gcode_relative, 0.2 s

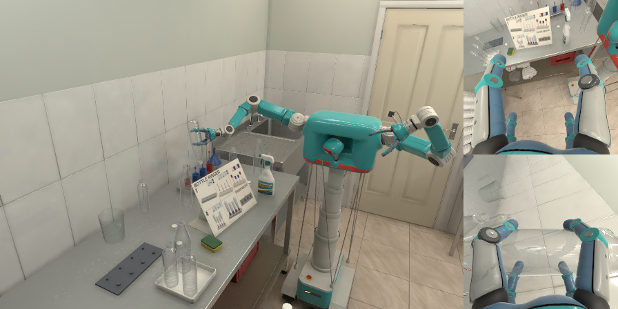R 490 -748 396, 84 -55 -2, -48 -75 45, 94, tips 0 -53 123, 53 0 123, 0 54 123, -53 0 123. L 456 227 534, 7 -74 -67, -86 -39 34, 126, tips 0 73 123, 73 0 123, 0 -73 123, -73 0 123. Base. Camera 1976 270 1041, -82 -43 -39, -47 88 1

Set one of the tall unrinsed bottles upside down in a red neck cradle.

T1 G91 G1 X-10.1 Y-22.9 Z-3.4 A-6.8 B4.6 C-0.3 S79.2
